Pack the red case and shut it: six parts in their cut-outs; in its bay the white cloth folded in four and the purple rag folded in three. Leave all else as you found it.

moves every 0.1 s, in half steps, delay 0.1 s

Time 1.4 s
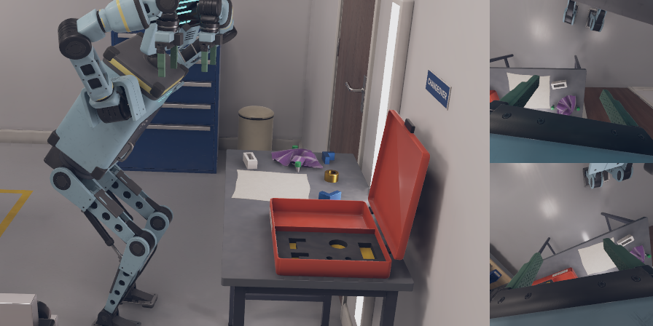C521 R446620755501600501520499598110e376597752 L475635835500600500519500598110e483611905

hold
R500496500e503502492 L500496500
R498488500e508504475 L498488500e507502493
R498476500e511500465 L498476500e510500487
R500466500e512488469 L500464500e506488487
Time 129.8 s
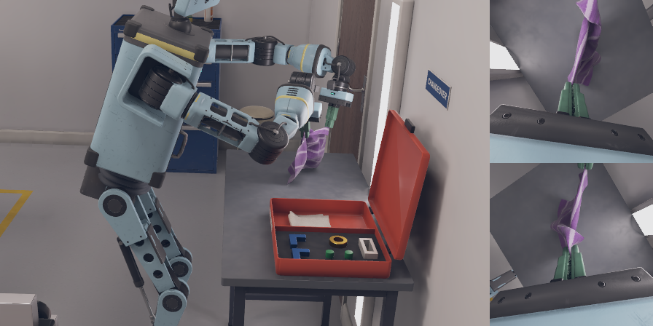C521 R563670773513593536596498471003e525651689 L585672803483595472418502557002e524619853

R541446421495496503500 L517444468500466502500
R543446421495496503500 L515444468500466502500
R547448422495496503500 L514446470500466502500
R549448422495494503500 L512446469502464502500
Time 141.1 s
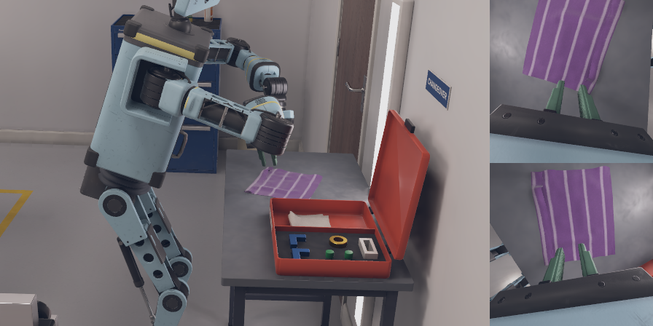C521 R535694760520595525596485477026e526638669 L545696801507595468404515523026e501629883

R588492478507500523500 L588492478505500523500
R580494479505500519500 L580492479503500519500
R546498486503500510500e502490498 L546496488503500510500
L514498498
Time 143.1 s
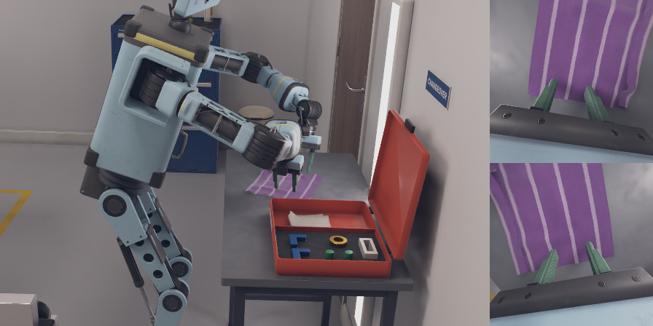C521 R544715752510596528594500466050e520647663 L559717794490595472406500534050e515640863

R498530500 L500526500
R500516500 L500516500
hold
hold
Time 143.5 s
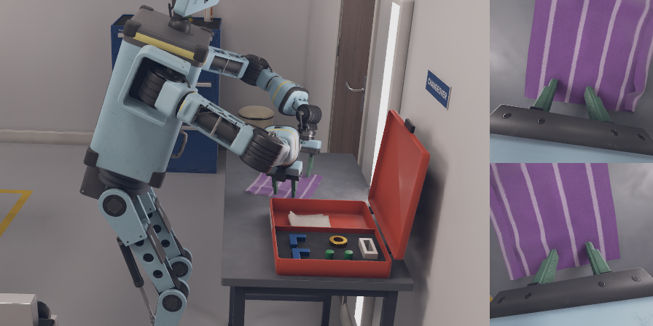C521 R544717752510595528594500466050e520649664 L559719794490595472406500534050e515641863

R500506498500500500490 L500508500500500500490
R500504498498500500490 L500506500500500500490
R500504498498500502490 L500506500500500500490
R500504498500500502490 L500506500500500500490
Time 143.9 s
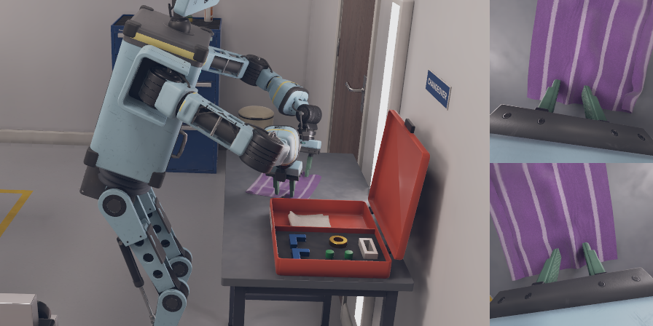C521 R544717752510596528594500466040e520649664 L559719794490595472406500534037e515641863

R500504498500500500490 L500506500500500500490
R500504500500500500490 L498506500502500500490
R500504500498500500490 L498506502502500500490
R500504498498500500490 L500506500500500500490
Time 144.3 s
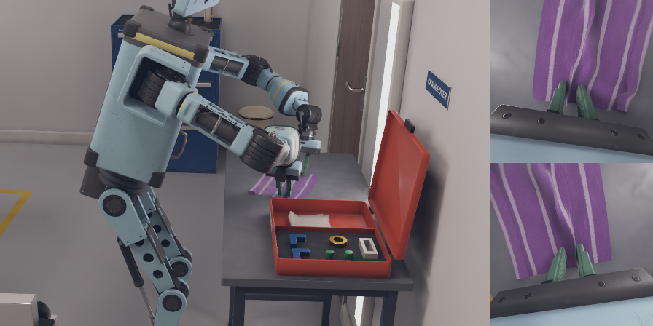C521 R544717752510595528594500466020e520649663 L559719794490596472406500534017e515641862

R500504498500500500490 L500506500500500500491
R500504498500500502494 L500506500500500500494
R500504498500500502495
R500504500
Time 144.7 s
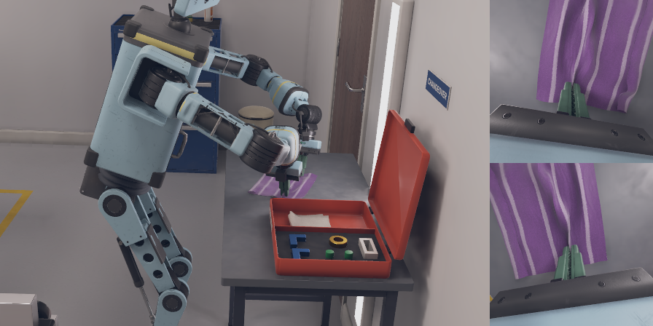C521 R544717752510595528594500466003e520649663 L560719794490596472406500534003e515641863

hold
L498504502
R500482500 L498484502
R498456500 L498456502
R497426504e513458494 L496426501
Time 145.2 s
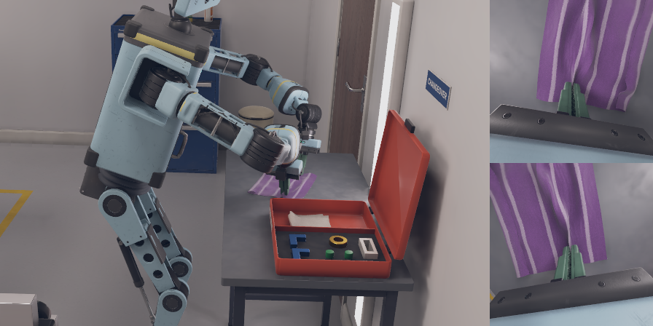C521 R544713752510596528594500466003e520647663 L559715794490596472406500534003e515639864

R491410505e515450494 L489412505
R489402507e513450494 L485404504
R487402506e512452498 L485400504
R488402514502504500500e513452506 L490402511502504500500
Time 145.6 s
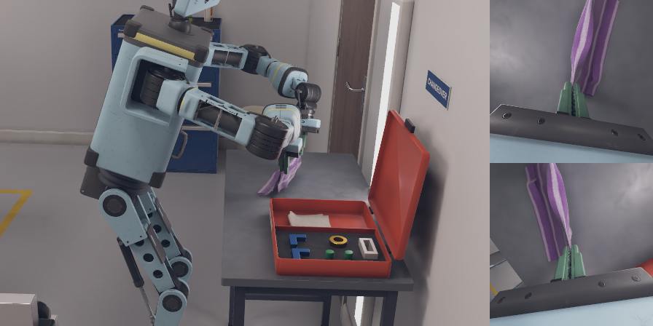C521 R542692753510596528594500466003e523636661 L557694795490596472406500534003e514629869

R486406526504510503500 L499408520506510501500
R486416546505520505500 L514418532512520502500
R487430567509530507500 L528432546518532502500
R491442583511538506500 L537444554522540503500
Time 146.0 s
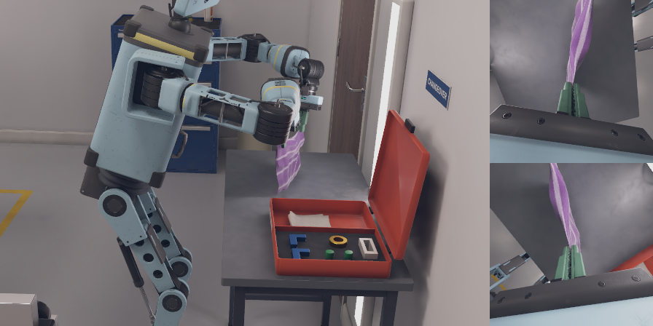C521 R538674763511595530588504453003e527628669 L559676802487597482412497547003e515620869

R493450592513542506500 L543454554524542501500
R493454596516544504500 L543460554525544497500
R495458592514542504500e515482583 L540460550523544495500
R497472562510528501500 L526474534517528496500
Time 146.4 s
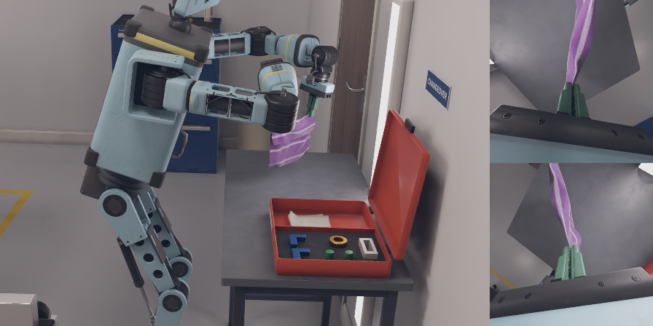C521 R537664783518592535569513429003e532625687 L568666813485599504431487572003e519612863

R499490524 L510490514
R500500502502502500500 L502500500502502500500
hold
hold
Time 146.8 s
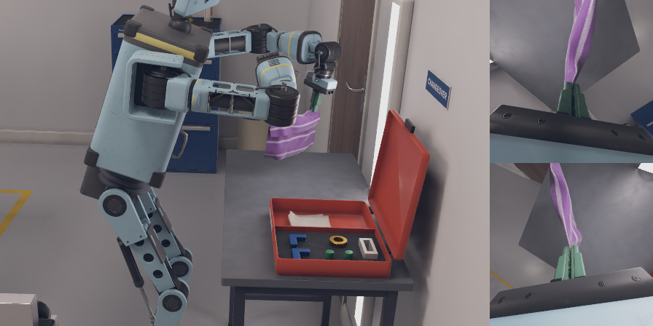C521 R536662786520591536565515426003e532625690 L570665815486599508435485574003e519611862

hold
B500500498
B501499491
B503498479
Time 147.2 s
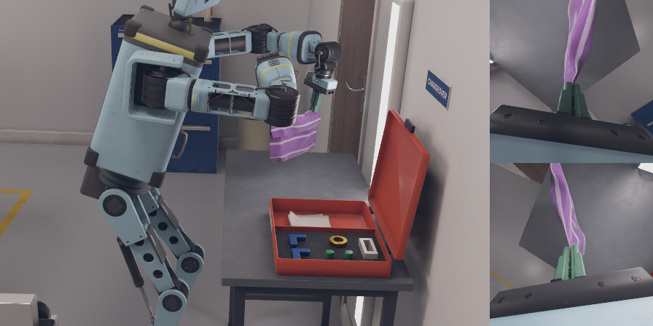C521 R537662785520591536565515425003e531625688 L570665814486599508435485575003e521611861

B505498467
B507497455
B508496446
B509496438
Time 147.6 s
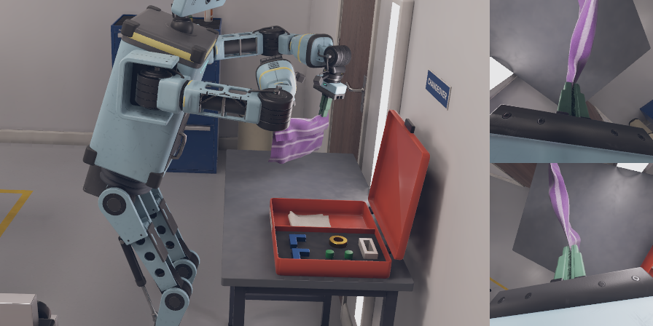C521 R542662771525591533555515417003e524625676 L579665795487599510445485582003e536611848

B510496431
B511495426
B511495424
R500500498 B511495423
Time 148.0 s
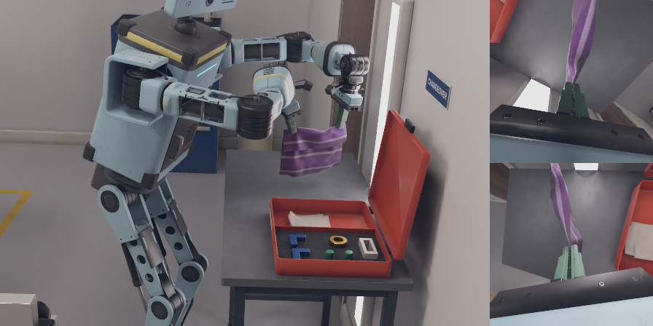C521 R547662742532591526532515407003e509625657 L589665756490599513468485593003e558611822

B511495425
B510495428
B509495434
B509496442
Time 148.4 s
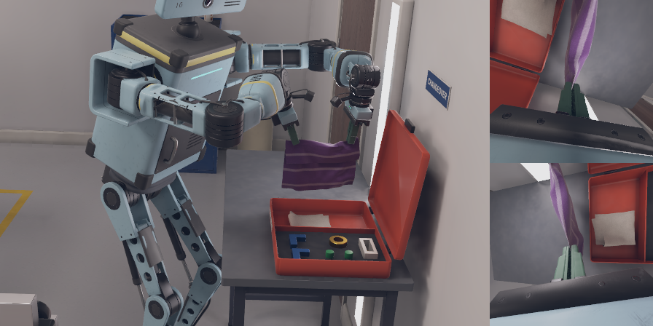C521 R546662719536591519514515402003e490625641 L590665726492599514486485598003e574611792

B508497451
B506497461
L500500502498500500500 B504498473
B502499485
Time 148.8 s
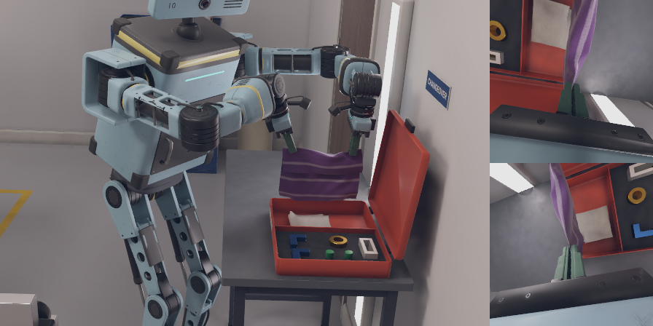C521 R543662705539591515502515401003e478625634 L588665706494599515498485599003e580611774

L500500502
hold
hold
hold
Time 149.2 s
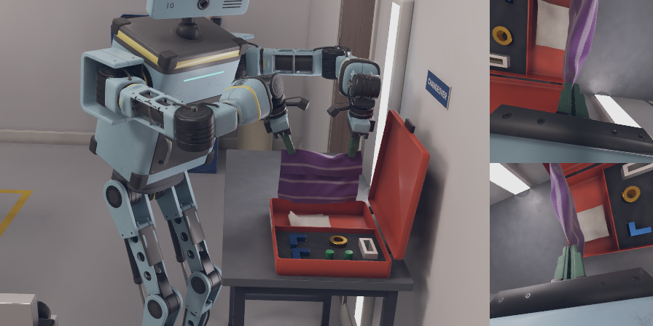C521 R543662704539591514501515401003e477625634 L587665705494599514499485599003e580611774

hold
hold
hold
hold
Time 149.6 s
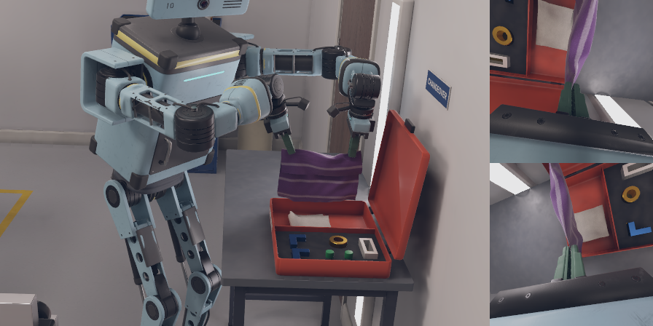C521 R543662704539591514501515401003e477625634 L587665705494599514499485599003e580611773

hold
hold
hold
hold
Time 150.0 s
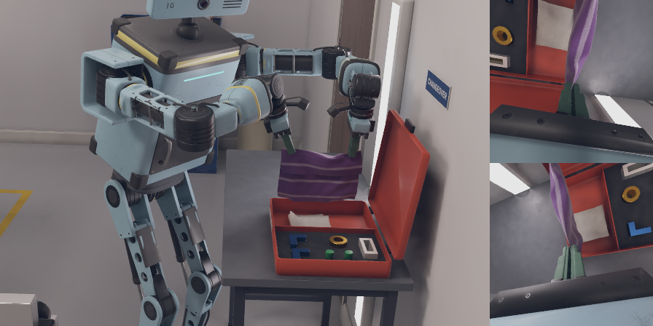C521 R543662704539591514501515401003e477625634 L587665705494599515499485599003e580611773

hold
hold
hold
hold
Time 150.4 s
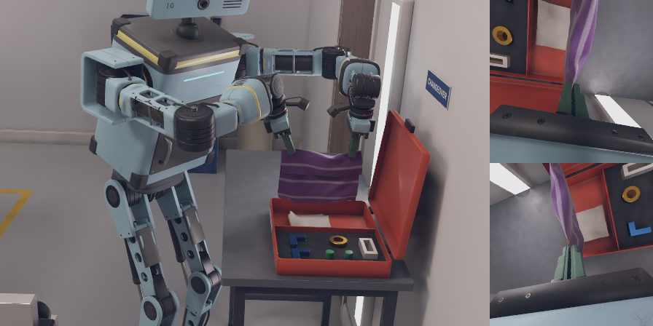C521 R543662704539591514501515401003e477625634 L587665705494599515499485599003e580611773

hold
hold
hold
hold
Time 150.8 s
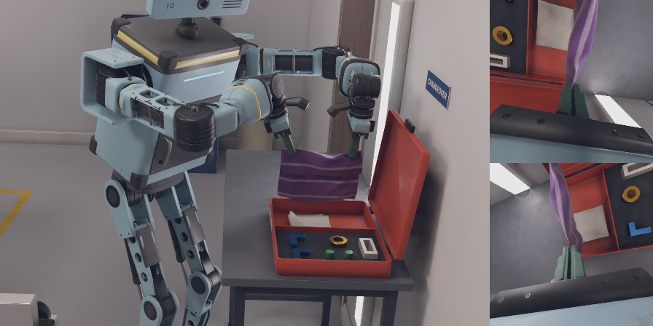C521 R543662704539591514501515401003e477625634 L587665705494599515499485599003e580611773

hold
hold
hold
hold
